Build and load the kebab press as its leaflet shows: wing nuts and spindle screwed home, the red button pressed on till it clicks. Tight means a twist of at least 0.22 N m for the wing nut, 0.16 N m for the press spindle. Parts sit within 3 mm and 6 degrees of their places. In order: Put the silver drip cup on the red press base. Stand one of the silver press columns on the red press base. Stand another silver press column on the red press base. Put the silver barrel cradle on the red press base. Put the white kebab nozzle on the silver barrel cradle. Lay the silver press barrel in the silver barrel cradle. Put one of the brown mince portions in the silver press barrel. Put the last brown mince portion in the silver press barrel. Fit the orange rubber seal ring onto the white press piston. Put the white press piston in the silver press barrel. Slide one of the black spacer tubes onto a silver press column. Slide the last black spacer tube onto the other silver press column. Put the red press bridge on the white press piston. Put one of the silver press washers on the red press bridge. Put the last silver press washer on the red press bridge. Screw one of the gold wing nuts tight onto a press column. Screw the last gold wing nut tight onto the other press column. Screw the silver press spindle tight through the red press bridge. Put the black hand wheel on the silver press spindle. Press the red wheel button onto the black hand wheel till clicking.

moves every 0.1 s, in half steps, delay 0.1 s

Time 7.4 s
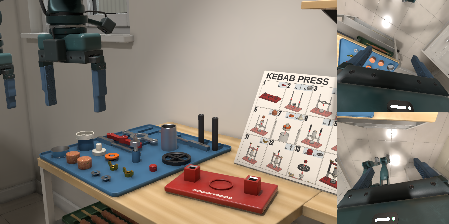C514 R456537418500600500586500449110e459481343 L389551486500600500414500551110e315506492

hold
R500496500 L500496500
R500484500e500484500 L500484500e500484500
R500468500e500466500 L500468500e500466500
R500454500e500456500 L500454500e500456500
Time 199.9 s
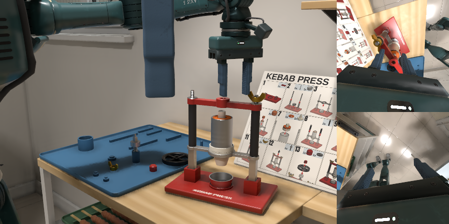C514 R496512334500600500503500400110e435457292 L538542465499600500405499468045e478493508

L545502496501484501500
L544502473501486499500
L537502458501486499500
L523500447501486499500
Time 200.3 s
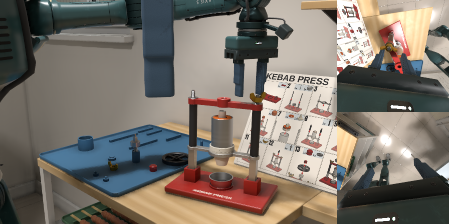C514 R497512334500600500503500400110e435457292 L547543461498600501410499457045e483493498

L505500442499486499500
L484500452499486499500
L465500470500488500500
L457500493500488500500
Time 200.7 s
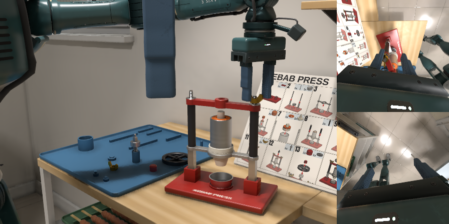C514 R497512333500600500503500400110e435457292 L544543451499600501415499448046e485493494

L455500513500486500500
L461500532500486500500e476492552
L474500545500486500500e477494547
L493498551500484503500
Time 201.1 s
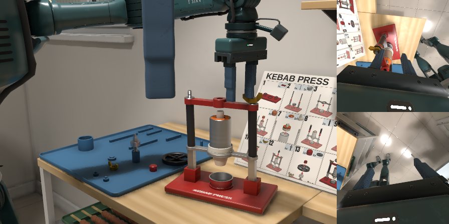C514 R497512333500600500503500400110e435457292 L537543455499600501420500441046e482493502

L513500545499484501500
L532502527500486500500
L547502509500486500500
L552500489500486500500
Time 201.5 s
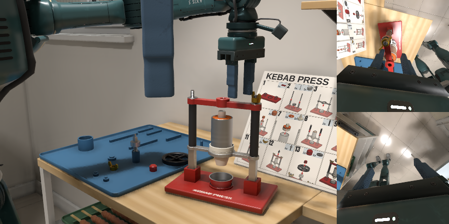C514 R496512334500600500503500400110e435457292 L541543462499600500427499432045e480493506

L547502470501486499500
L535500454501486499500
L521500446501486499500
L497500451501486499500
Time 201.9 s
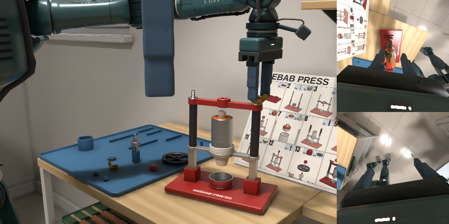C514 R497512334500600500503500400110e435457292 L550543454498600500436499423046e486492491

L476500464500486500500
L461500483499488499500
L452498501500486500500
L454498520500486500500
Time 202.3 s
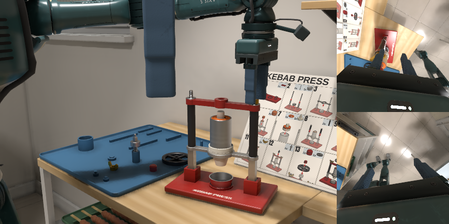C514 R497512334500600500503500400110e435457292 L544543449499600501443500418046e485493493

L464500535500486500500
L480500544499486501500
L500500547500486503500
L525502535501486501500
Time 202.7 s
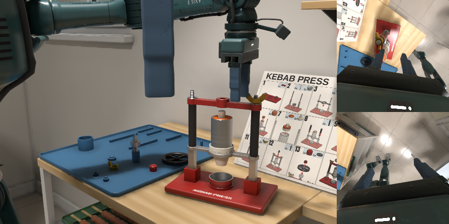C514 R496512334500600500503500400110e435457292 L538543457499600500452500412045e481493503

L545502523501484501500
L554502504500484500500
L552502491500484500500
L525502496501478499500
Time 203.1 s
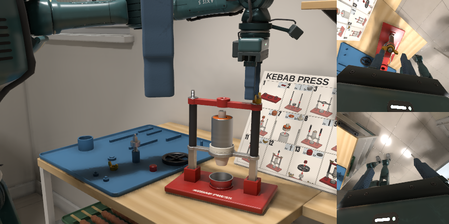C514 R496512334500600500503500400110e435457292 L547543460498600500463499407045e483493499

L499500507501470499500
L492500512501478499500
hold
hold
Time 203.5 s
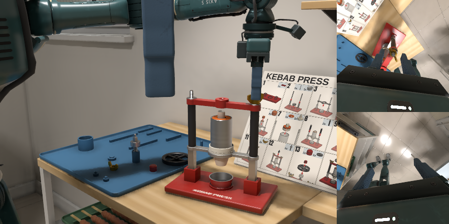C514 R497512334500600500503500400110e435457292 L548543461499600501478501402046e484493497

L501500499500500500480
hold
hold
hold
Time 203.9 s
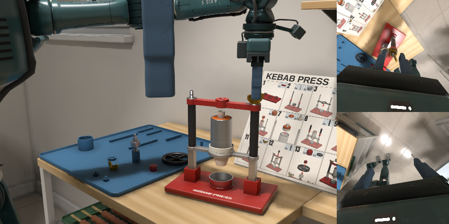C514 R497512334500600500503500400110e435457292 L548543461499600501479501402031e484493497

hold
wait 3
L500500500499548499500
L500502500499596499500
L499504501499612499500
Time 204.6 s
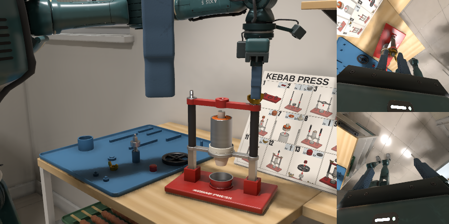C514 R497512333500600500503500400110e435457292 L548543461499600500455500411026e484493498

L497504500500608500500
L500502500500580500500
L500502500500550500500
L500502500500538500500
